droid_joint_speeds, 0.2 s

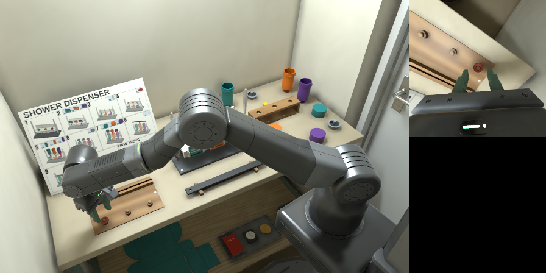R joints -60 67 44 0 69 29, 461 573 59, 0 0 -100, -52 86 0, 41. Torso joints 511. Base. Camera -230 614 907, 63 -39 -67, -54 -84 -3

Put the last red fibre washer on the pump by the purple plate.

[0.00, 0.07, -0.04, 0.00, -0.04, 0.00, 0.63, 0.000, 0.000, 0.000, 0.00]
